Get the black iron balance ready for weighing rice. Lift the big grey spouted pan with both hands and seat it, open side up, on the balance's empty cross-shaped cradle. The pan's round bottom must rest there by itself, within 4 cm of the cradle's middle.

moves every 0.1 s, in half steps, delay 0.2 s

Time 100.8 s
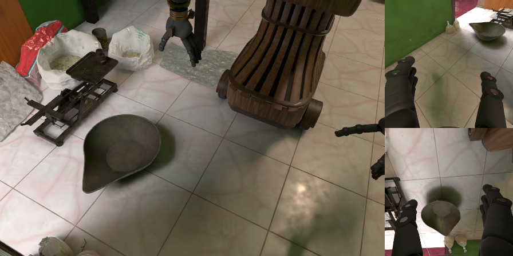C550 R493653469500600500589500454126t500425645i523574647m500574647r477574647e480577551 L620652361418550471476516596126t500576645i523426647m500426647r477426647e719575427

hold
E510496
E536487
E566476
E588468
E590467
E570474
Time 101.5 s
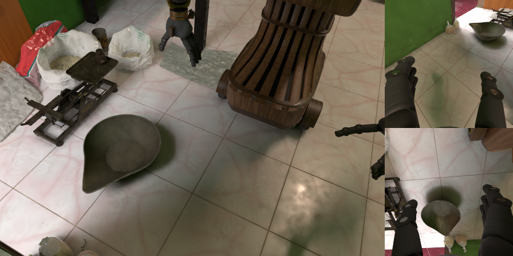C550 R493653469500600500589500454126t500425645i523574647m500574647r477574647e480577551 L620652361418550471476516596126t500576645i523426647m500426647r477426647e719575427

hold
hold
hold
hold
hold
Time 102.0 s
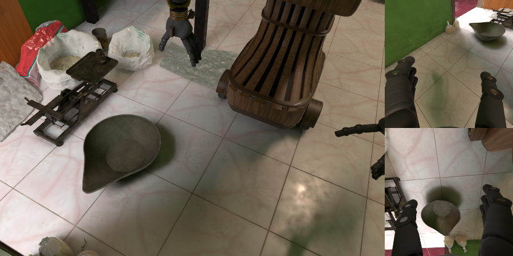C550 R493653469500600500589500454126t500425645i523574647m500574647r477574647e480577551 L620652361418550471476516596126t500576645i523426647m500426647r477426647e719575427

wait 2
R501498491497512501500t500508500i500492500m500492500r500492500 L496502492509502504500t500491500i500509500m500509500r500509500
R501498481494526501500t500512500i500488500m500488500r500488500 L491506484521504509500t500488500i500512500m500512500r500512500
R500496471490540501500i500489500m500489500r500489500 L488508478530506508500t500489500i500511500m500511500r500511500
R497496464486548503500t500509499i500490499m500490499r500490499 L482510476540508508500t500491499i500511499m500511499r500511499
R496494459484556502500t500507499i500489499m500489499r500489499 L476512474549510506500t500493500i500511500m500511500r500511500
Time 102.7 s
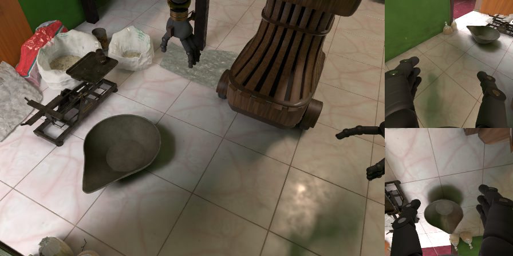C550 R493653466499600497582499442113t500433646i523564647m500564647r477564647e482580551 L619653359415549478478505597113t500567645i523436647m500436647r477436647e717579427

R496492456484562502500t500506500i500489500m500489500r500489500 L469512474553510504500t500494500i500511500m500511500r500511500
R493492459484564502500t500507500i500488500m500488500r500488500 L462508474552508501500t500494500i500512500m500512500r500512500
R491490460483564501500t500507500i500487500m500487500r500487500 L455502474552508498500t500493500i500512500m500512500r500512500
R488488461483564501500t500508500i500488500m500488500r500488500 L449498475553508497500t500492499i500512500m500512500r500512500
R487488462483564501500t500509500i500490500m500490500r500490500 L443492477554508495500t500491499i500510500m500510500r500510500
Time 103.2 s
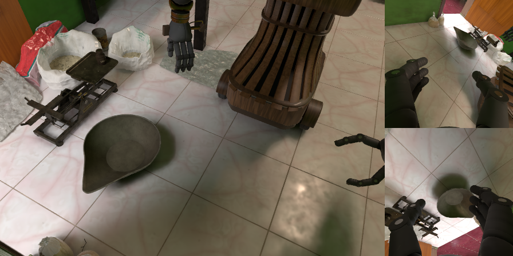C550 R492651454493599485538489408088t500443645i523548647m500548647r477548647e493592549 L610656352413548508486460590088t500557646i523452647m500452647r477452647e700599421

R486486464483562501500t500510500i500495500m500495500r500495500 L438486478552508494500t500490500i500505500m500505500r500505500
R483486467483562501500t500510500i500496500m500496500r500496500 L433482477549510495500t500490500i500504500m500504500r500504500
R482486469483564501500t500511500 L430478479548510493500t500489500
R478484471483564501500t500499500i500499500m500499500r500499500 L428474481546512492500t500501500i500501500m500501500r500501500
R477484473481564499500t500507499i500494499m500494499r500494499 L429470484546512492500t500493499i500506499m500506499r500506499
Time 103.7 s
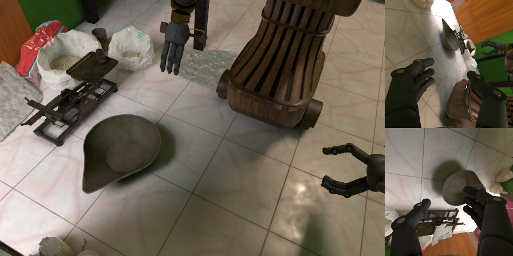C550 R487647444481595477480473406064t500455645i523537647m500537647r477537647e505605543 L594653346416540537490422561065t500545645i523463647m500463647r477463647e673613406

R478484476481562499500t500503500i500499500m500499500r500499500 L430468487545512494500t500497500i500501500m500501500r500501500
R478484478483556501500t500505499 L435470490541510493500t500495500
R481486482486550500500t500504499i500500501m500500501r500500501 L442474493536508493500t500496500i500501500m500501500r500501500
R483488486488540499500t500503500i500502500m500502500r500502500 L456480494529508493500i500499500m500499500r500499500
R488490489492530502500i500501500m500501500r500501500 L468486498521506494500t500498500
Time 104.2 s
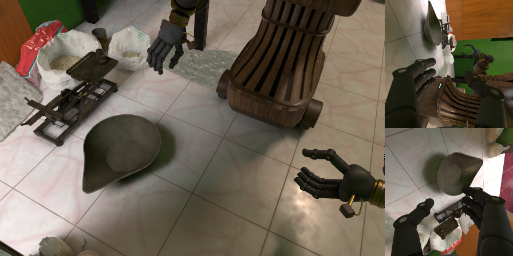C550 R481643437468592476433460437056t500461645i523534647m500534647r477534647e516614533 L575645343424524560489404525056t500539645i523466647m500466647r477466647e645612389

R493494496494516501500 L483492501512502496500
hold
R500498500500500500500 Li500499500m500499500r500499500
hold
hold
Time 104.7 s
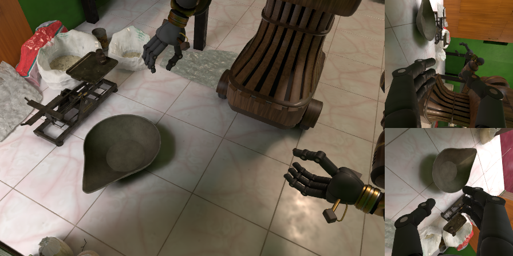C550 R479642436463590477423457453054t500463645i523535647m500535647r477535647e520618527 L569642343426518565486402512054t500537645i523465646m500465646r477465646e636608384

R500500500 L500500500
R500506500 L500504500
R500514500e501514498 L500512500e498514499
R500524500e499528497 L500524500e500526500
R500532500e498538499 L500532500e500538500
R500538500e500540500 L500540500e498540499
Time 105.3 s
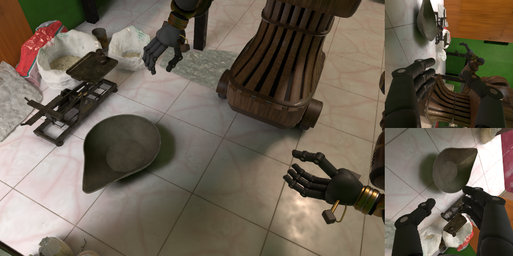C550 R479644436463590478423457453054t500463645i523535647m500535647r477535647e520619527 L569644343426518565486402512055t500537645i523465646m500465646r477465646e636609384

R500548500e504542501 L500548500e497540498
R500550500e507542500 L500550500e495538497
R502544501e504540501 L500542500e498540499
R502538501e500540500 L500538500e500540500
R500538500e500540500 L500540500e500540500
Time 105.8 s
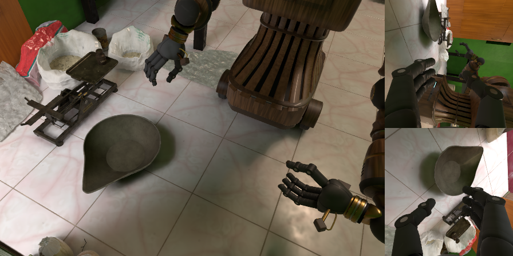C550 R479656435463590478423457453054t500463645i523535647m500535647r477535647e521630527 L569657343426518565486402512055t500537645i523465646m500465646r477465646e635619383

R499540502e500540500 L500542500e498540499
R499540502e498540499 L500538500e500540500
R500540500e500540500 L500538500e500540500
R500538500e501540498 L500538500e500540500
R500536500e499540497 L500536500e500540500
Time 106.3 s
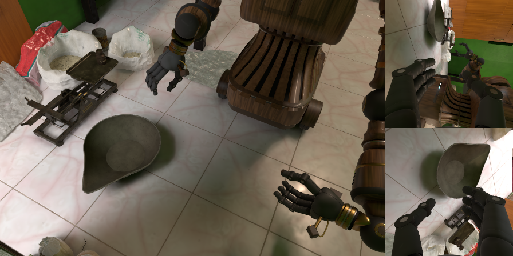C550 R479667436463590478423457453054t500463645i523535647m500535647r477535647e521641527 L569668343426518565486402512055t500537645i523465646m500465646r477465646e635630383

R500538500e501540498 L500538500e500540500
R500538500e500540500 L500540500e500540500
R500540500e500540500 L500540500e500540500
R500540500e501540498 L500540500e500540500
R500538500e498540499 L500536500e500540500
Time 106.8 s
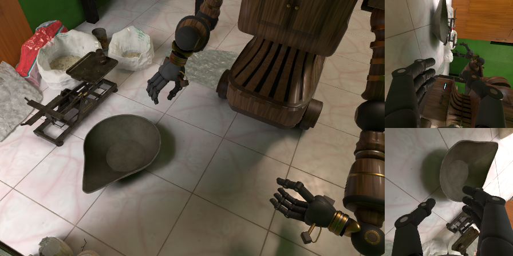C550 R479678436463590478423457453054t500463645i523535647m500535647r477535647e521652527 L569679343426518565486402512055t500537645i523465646m500465646r477465646e635641383

R500540500e500540500 L500538500e500540500
R500538500e500540500 L500538500e500540500
R500538500e500540500 L500540500e500540500
R500536500e498540499 L500538500e500540500
R500538500e500540500 L500538500e500540500
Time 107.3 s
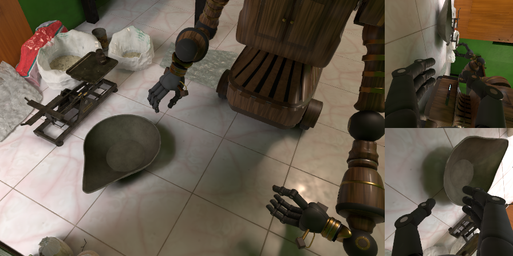C550 R479689435463590477423457453054t500463645i523535647m500535647r477535647e521663527 L569689343426518565486402512055t500537645i523465646m500465646r477465646e635652383

R500538500e500540500 L500538500e500540500
R500534500e497540498 L500534500e502542501
R500526500e492538497 L500524500e505542503
R500514500e494524498 L502514501e503528502
hold
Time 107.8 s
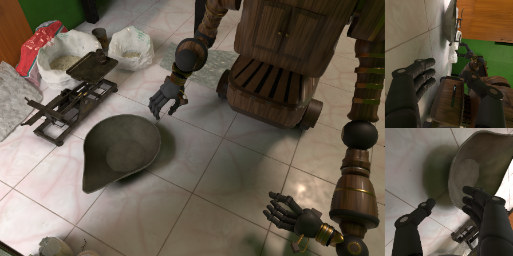C550 R479699435463590478423457453054t500463645i523535647m500535647r477535647e521674527 L569700343426518565486402512055t500537645i523465646m500465646r477465646e635663383

hold
R499502502
hold
hold
R492518497t500505500i500495500m500495500r500495500
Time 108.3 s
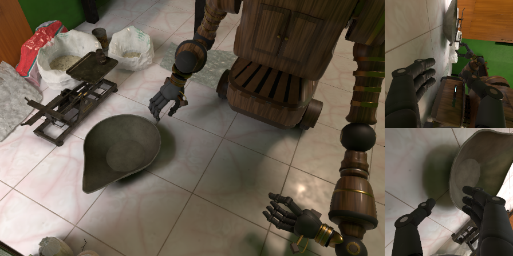C550 R478700436463590477423457453054t500463645i523535647m500535647r477535647e520676527 L569701343426518565486402512055t500537645i523465646m500465646r477465646e636667384

R483536493
R478546490t500505500i500495500m500495500r500495500
R477550487t500505500i500495500m500495500r500495500
R477552487t500505500i500495500m500495500r500495500
R477550487t500505500i500495500m500495500r500495500
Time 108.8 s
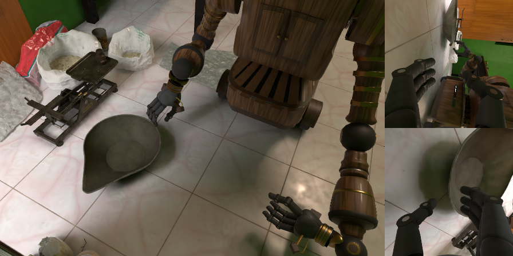C550 R475708434463590478423457453046t500467645i523531647m500531647r477531647e519676527 L569701343426518565486402512055t500537645i523465646m500465646r477465646e636667384

R479544488t500505500i500495500m500495500r500495500
R483538489t500505500i500495500m500495500r500495500
R488528492t500505500i500495500m500495500r500495500
R492518494t500505500i500495500m500495500r500495500
R495510497t500505500i500495500m500495500r500495500
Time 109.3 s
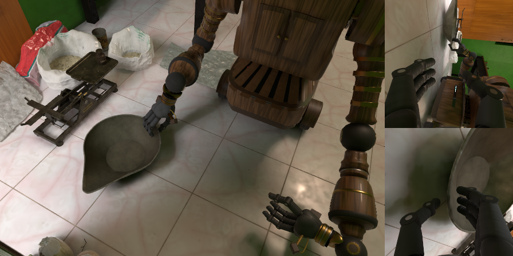C550 R469720431463590478423457453032t500474645i523523647m500523647r477523647e519677524 L569701343426518565486402512055t500537645i523465646m500465646r477465646e636667384

Rt500505500i500495500m500495500r500495500
Rt500505500i500495500m500495500r500495500
Rt500505500i500495500m500495500r500495500
Rt500505500i500495500m500495500r500495500
Rt500505500i500494500m500495500r500499500
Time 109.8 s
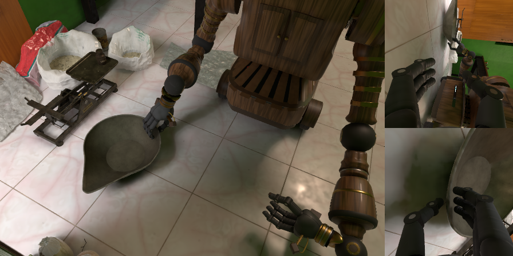C550 R468722430463590477423457453018t500481645i523516647m500516647r477516647e519678523 L569701343426518565486402512055t500537645i523465646m500465646r477465646e636667384

Rt500505500i500500499m500495500
R502500501t500505500i500500499m500494500
Rt500505500m500499499
Rt500505500m500500499
Rt500505500
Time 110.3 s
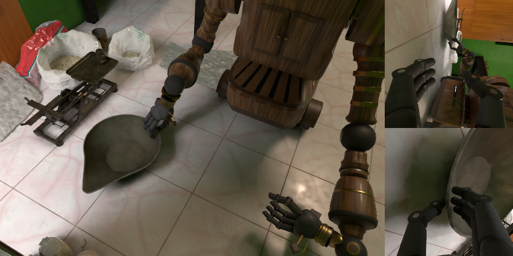C550 R468722430463590477423457453006t500487645i523515647m500511648r477515647e519678523 L569701343426518565486402512055t500537645i523465646m500465646r477465646e636667384

Rt500501499m500498499r500498499
Rt500507496i500495498m500493498r500494498
Rt500517490i500489496m500488495r500488495
R502500501t500526483i500484493m500482492r500483493
R508498503500492500500t500527482i500484493m500483492r500483493
R517498507500484500500
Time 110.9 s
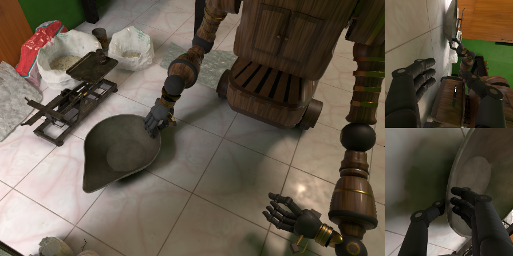C550 R468722430463590477423457453000t500493643i523513646m500510646r477513646e519678523 L569701343426518565486402512055t500537645i523465646m500465646r477465646e636667384

R524498507500478500500r500485494
R529498507500474500500i500483493r500487494
R532498509500470500500r500488495
R532498509500468500500i500480492r500490496
R532498507501466498500i500478491r500491497
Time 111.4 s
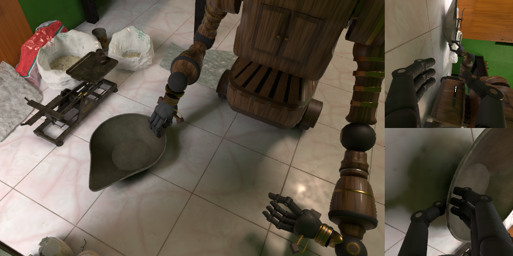C550 R474722432467590471433457440000t500494643i523516647m500509646r477509645e520676529 L569701343426518565486402512055t500537645i523465646m500465646r477465646e636667384

R530500506501466498500
R530500506500464500500
R529498503500464500500
R528498502501466498500
R526500501501466498500
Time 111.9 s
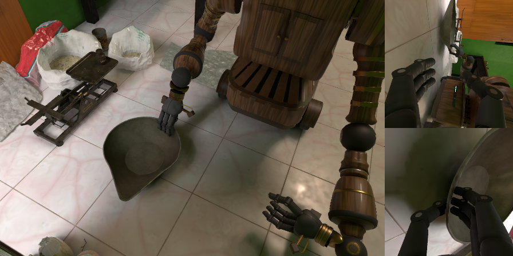C550 R483722433477590463454456422000t500494643i523516647m500509646r477508645e521672537 L569701343426518565486402512055t500537645i523465646m500465646r477465646e636667384

R526500501500464500500i500477490r500493497
R526500498500464500500
R524498497501464498500
R525498495501466498500
R524500492500466500500
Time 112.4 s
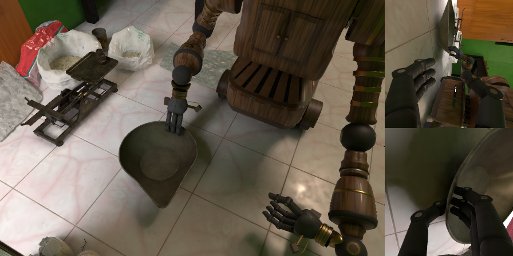C550 R490722433490590458480457412000t500494643i523517647m500509646r477508645e519669540 L569701343426518565486402512055t500537645i523465646m500465646r477465646e636667384

R524500492500464500500i500476489
R526500491501464498500
R528498487501464498500
R528498483500464500500
R528500480500466500500
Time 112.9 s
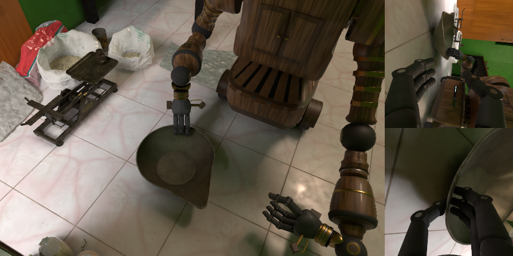C550 R497722431504590457507457410000t500494643i523517647m500509646r477508645e518670539 L569701343426518565486402512055t500537645i523465646m500465646r477465646e636667384

R525500481500468500500t500526483i500476488r500494498
R522498481500472500500
R519500486502476501500
R513498487502482501500
R507498493500490500500
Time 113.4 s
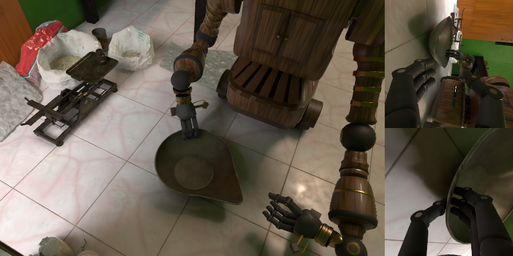C550 R504722426515590459531456416000t500494643i523516647m500509646r477509645e523675531 L569701343426518565486402512055t500537645i523465646m500465646r477465646e636667384

hold
hold
hold
Rt500514493i500488496m500492497r500496499
Rt500499500i500500501m500499500r500499500
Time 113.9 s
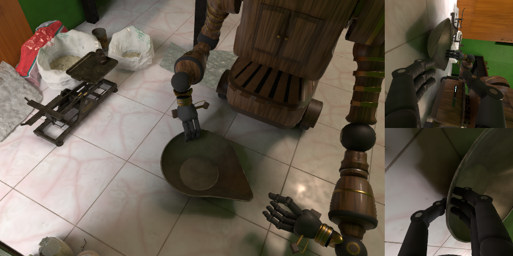C550 R506722425517590460536456417000t500494643i523515646m500509646r477509645e525677528 L569701343426518565486402512055t500537645i523465646m500465646r477465646e636667384

Rt500498500i500502500m500501500r500501500
Rt500498500i500503500m500503500r500503500
R500500500t500498499i500504499m500504499r500504499
Rt500490500i500508500m500508500r500508500
Rt500479501i500515500m500516501r500517501
Rt500475501i500520500m500521501r500522501
Rt500480501i500513500m500517500r500517501
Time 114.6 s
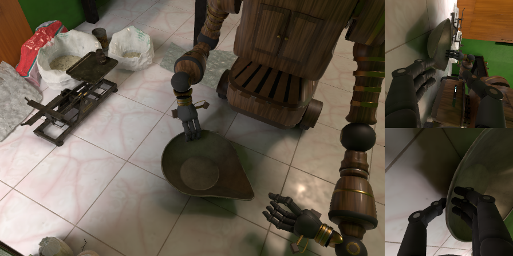C550 R506722425517590460537457418008t500489644i523520647m500514646r477514645e525677528 L569701343426518565486402512055t500537645i523465646m500465646r477465646e636667384

Ri500505499
hold
Ri500499500m500502500
hold
hold
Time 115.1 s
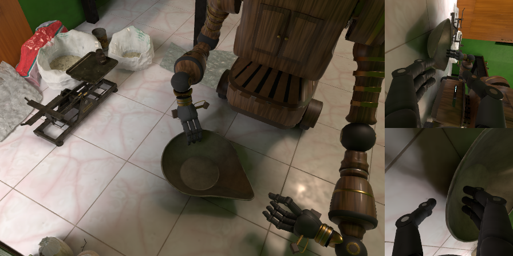C550 R506722425517590460537457418053t500464645i523536646m500535646r477535647e525677528 L569701343426518565486402512055t500537645i523465646m500465646r477465646e636667384

R498488506
R496470514
R488454518502498501500
R475442519503496502500
R450446510506492506500
R418462496510488514500
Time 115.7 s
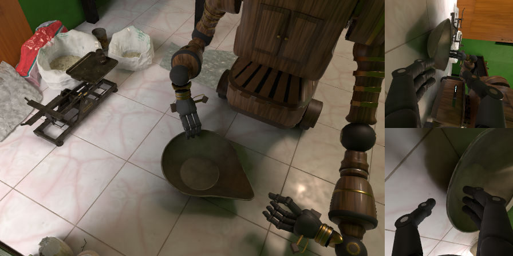C550 R504715428517591461538458418054t500463645i523536647m500535647r477535647e518674532 L569701343426518565486402512055t500537645i523465646m500465646r477465646e636667384

R397474489513484516500
R390478491515484517500
R390478496517486518500
R389478500516486516500
R390478503516486516500
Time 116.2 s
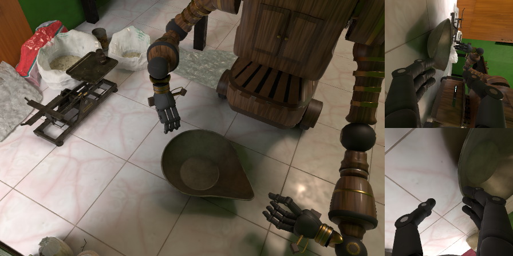C550 R479706427509596473553473419054t500463645i523536647m500535647r477535647e490665527 L569701343426518565486402512055t500537645i523465646m500465646r477465646e636667384

R390476506516486516500
R391476509516486513500
R390476513514486512500
R392476517512488511500
R392476517512488508500
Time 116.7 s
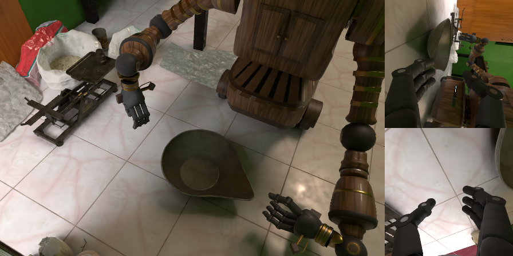C550 R448700429499599488566492425054t500463645i523536647m500535647r477535647e473656518 L569701343426518565486402512055t500537645i523465646m500465646r477465646e636667384

R393476520512488508500
R392476521510488507500
R391478526508486506500
R392480529508486506500
R393482530507488507500
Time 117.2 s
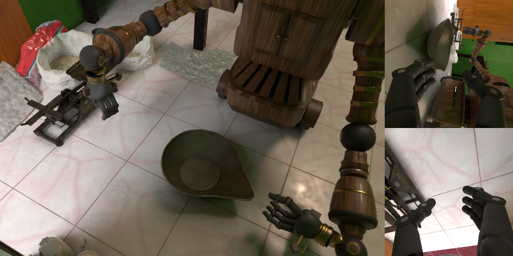C550 R418693435494600498574503433054t500463645i523536647m500535647r477535647e464648511 L569701343426518565486402512055t500537645i523465646m500465646r477465646e636667384

R394484533506488506500
R395486535504486505500
R393488537503486507500
R400492539503486509500
R411496536503486509500
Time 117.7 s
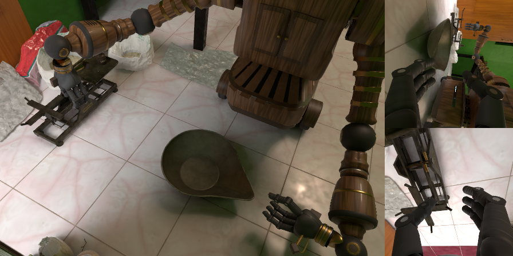C550 R389689444490599502582509444054t500463645i523536647m500535647r477535647e458642502 L569701343426518565486402512055t500537645i523465646m500465646r477465646e636667384

R424498531503488509500
R440500525503490509500
R461500515502494508500
R484500506
hold
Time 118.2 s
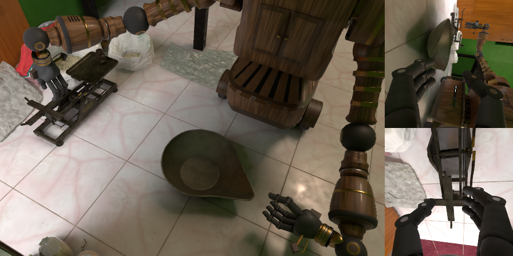C550 R368688453484599503587516453054t500463645i523536647m500535647r477535647e453635492 L569701343426518565486402512055t500537645i523465646m500465646r477465646e636667384

hold
hold
R497524501t500505500i500495500m500495500r500495500
R494550501
R496566499t500505500i500495500m500495500r500495500
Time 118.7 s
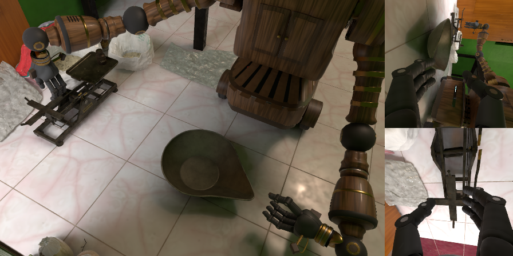C550 R367688453482598503587518454054t500463645i523536647m500535647r477535647e453635491 L569701343426518565486402512055t500537645i523465646m500465646r477465646e636667384

R494564501t500505500i500495500m500495500r500495500
R497550501t500505500i500495500m500495500r500495500
R498530499t500505500i500495500m500495500r500495500
R500514500t500505500i500495500m500495500r500495500
Rt500506500i500495500m500495500r500495500
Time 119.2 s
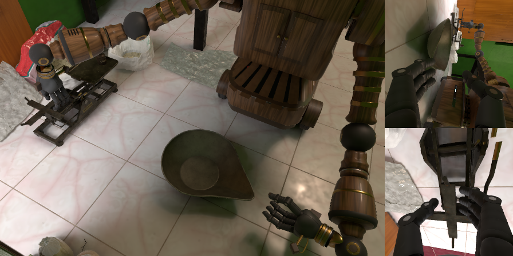C550 R366704453482598503587517453040t500470645i523528647m500527647r477527647e454637485 L569701343426518565486402512055t500537645i523465646m500465646r477465646e636667384

Rt500506500i500495500m500495500r500495500
Rt500505500i500495500m500495500r500495500
Rt500505500i500495500m500495500r500495500
Rt500505500i500495500m500495500r500495500
Rt500505500i500495500m500495500r500499500
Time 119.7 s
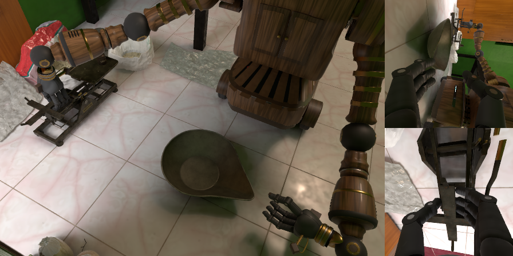C550 R366705453482598503587517453025t500478645i523521647m500520647r477520647e455637484 L569701343426518565486402512055t500537645i523465646m500465646r477465646e636667384

Rt500501500i500495500m500499500
Ri500498500
Rt500513495i500494498m500493497r500491497
R499498502t500525488i500488495m500486495r500484495
Rt500533481i500483492m500481492r500480492
Rt500531483i500484493m500482493
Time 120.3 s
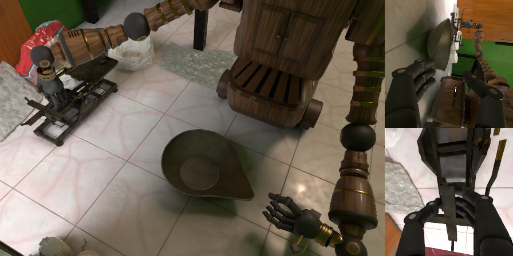C550 R366705453482598503587518453021t500480645i523517647m500518647r477519647e455637484 L569701343426518565486402512055t500537645i523465646m500465646r477465646e636667384

R501492498
hold
hold
R508490496498498499500
R514490493499494497500
R525488488499492497500
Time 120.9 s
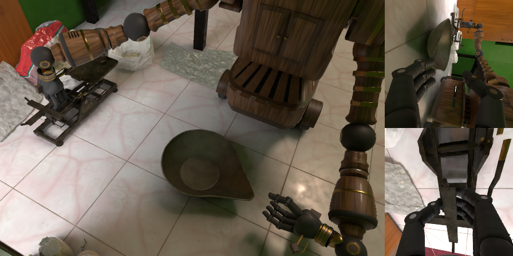C550 R365706454481598504587518454014t500484644i523514645m500515646r477516646e455637484 L569701343426519565486402512055t500537645i523465646m500465646r477465646e636667384

R533486483499490497500
R539486481499486497500
R545486480499484494500
R549486480499484494500
R546486485499486497500
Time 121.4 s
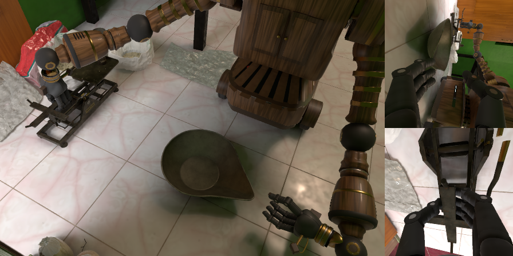C550 R370706451480598504590519461014t500482644i523513645m500514646r477514646e457642490 L569701343426519565486402512055t500537645i523465646m500465646r477465646e636667384

R549486485501486496500
R549486485501484496500
R547486488501484496500
R551484488499486494500
R548484489501486496500
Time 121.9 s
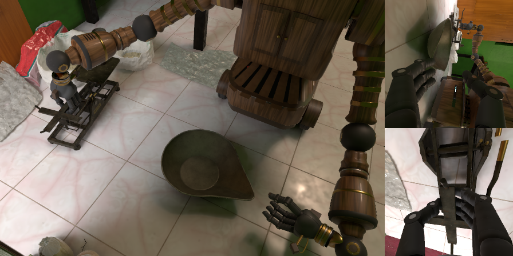C550 R380706447481598503595519474014t500482644i523513646m500513646r477514646e460646498 L569701343426519565486402512055t500537645i523465646m500465646r477465646e636667384

R550484490501486496500
R550484493501484496500
R549484495501484496500
R548484496502486497500
R550484497502486497500
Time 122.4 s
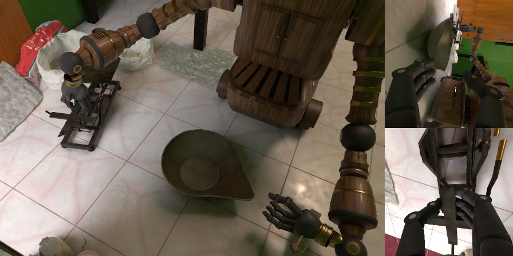C550 R392706445481598501597519487014t500482644i523513646m500514646r477514646e462648506 L569701343426519565486402512055t500537645i523465646m500465646r477465646e636667384

R546484500502486497500
R549484499502486494500
R549484502501486496500
R551484503502486497500
R552484506503486495500
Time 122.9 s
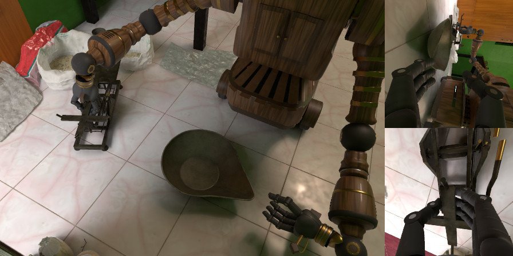C550 R402706444481598500598519501014t500482644i523513646m500513646r477514646e464648513 L569701343426519565486402512055t500537645i523465646m500465646r477465646e636667384

R549484506502486497500
R548484508502486497500
R549484509505486496500
R544484510505488496500
R538484508502488497500
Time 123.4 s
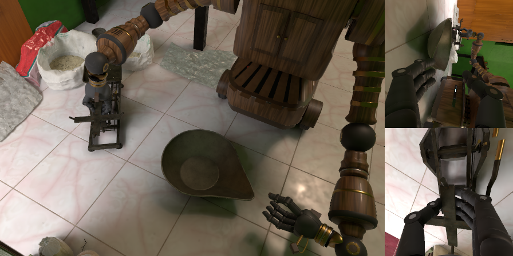C550 R413706445481598498597519514014t500482644i523513646m500514646r477514646e465645521 L569701343426519565486402512055t500537645i523465646m500465646r477465646e636667384

R533484508502492497500
R527484506502494497500
R518484505
hold
hold
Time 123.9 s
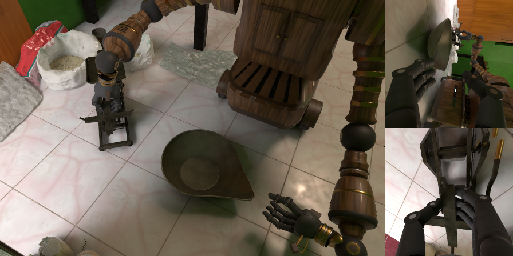C550 R421706446481598498595519524014t500482644i523514646m500514646r477513645e465642526 L569701343426519565486402512055t500537645i523465646m500465646r477465646e636667384

hold
Rt500524488i500489495m500489495r500489496
Rt500509497i500496499m500496499r500496499
Rt500499500i500501500m500501500r500501500 L502498501
Rt500498500i500502500m500502500r500502500
Rt500498499i500503499m500503499r500503499 L502498501
R502486501t500498499i500503499m500503499r500503499 L502498501498500499500
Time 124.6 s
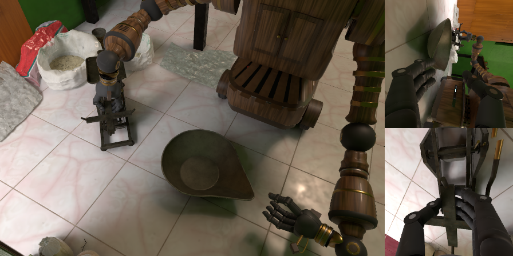C550 R422706447482598498595518524017t500481645i523515647m500515647r477515646e465641527 L569701343426519565486402512055t500537645i523465646m500465646r477465646e636667384

R502470501t500489499i500514498m500513499r500513499 L502498504
R506452499499502497500t500481500i500520499m500520500r500520500
R525446488495510489500t500484500i500516500m500517500r500517500 L502498501
R543446476490520479500t500492500i500508500m500508500r500508500 L502498501
R561450466486526467500t500499500i500501500r500501500 L503498502
